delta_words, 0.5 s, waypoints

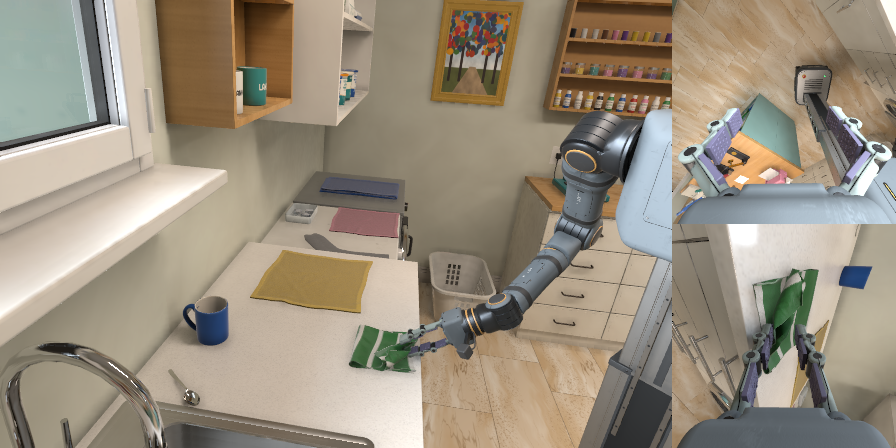R 218 654 857, -81 56 16, -56 -83 7, 30. L 582 179 219, 0 100 0, -59 0 81, 106. Camera 690, 2 38 92, 100 -6 0

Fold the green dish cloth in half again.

R right 15 up 27 near 11 L right 0 tipaway 0
